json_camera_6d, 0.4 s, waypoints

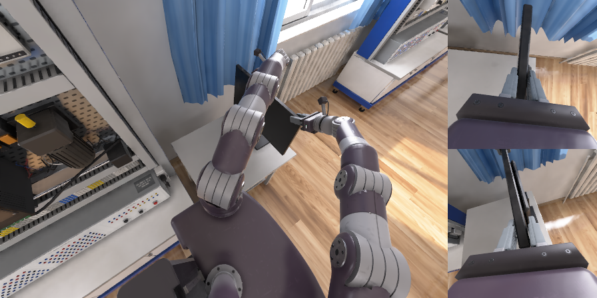R 330 -142 808, -38 -31 87, 89 -40 24, 28. L 160 -364 930, -29 -2 96, 87 -42 25, 23. Camera 1016, 0 -51 -86
{"right": {"position": [0.330, -0.142, 0.808], "rotation": [-0.274, -0.863, -0.424, 0.886, -0.398, 0.239], "gripper": 0.028}, "left": {"position": [0.160, -0.364, 0.930], "rotation": [-0.400, -0.906, -0.139, 0.870, -0.423, 0.252], "gripper": 0.023}}

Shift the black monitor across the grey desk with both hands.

{"right": {"position": [0.334, -0.144, 0.809], "rotation": [-0.257, -0.870, -0.422, 0.901, -0.374, 0.222], "gripper": 0.062}, "left": {"position": [0.158, -0.364, 0.930], "rotation": [-0.385, -0.912, -0.140, 0.877, -0.409, 0.251], "gripper": 0.061}}
